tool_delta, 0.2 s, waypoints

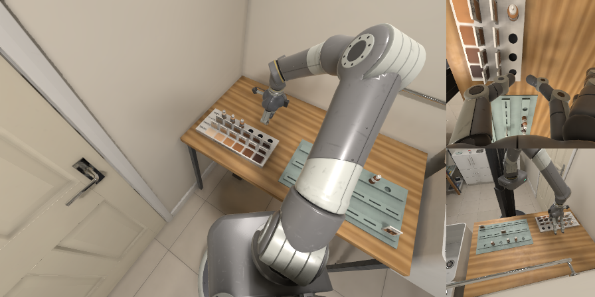R 222 732 655, 4 100 6, 56 -7 82, 21, tips 0 -23 175, 30 124 157, 0 21 178, -30 124 157. Base. Camera 893, 0 84 55, 100 0 0

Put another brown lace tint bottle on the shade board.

R440509502500500500501t500501500i500500500m500500500 B500500500
